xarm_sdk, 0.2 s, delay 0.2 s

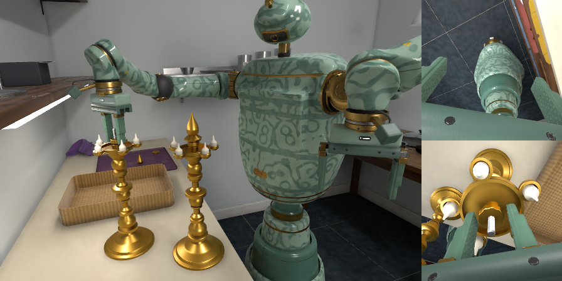R 581 -118 336, 0 0 -100, 35 -94 0, 39. L 257 365 284, -1 -1 -100, 57 -82 0, 110. Base. Camera 741 592 523, -53 -80 -28, -83 56 -3
right.set_servo_cartesian([580.9, -118.1, 335.7, -180.0, 0.0, 20.7])
right.set_gripper_position(301)
left.set_servo_cartesian([257.2, 365.2, 283.9, -179.9, 0.7, 35.0])
left.set_gripper_position(850)
base.move(0.0, 0.0, 0.0)

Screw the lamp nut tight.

right.set_servo_cartesian([580.9, -117.5, 335.6, -180.0, 0.0, 20.7])
right.set_gripper_position(32)
left.set_servo_cartesian([256.8, 365.1, 284.3, -179.9, 0.6, 35.0])
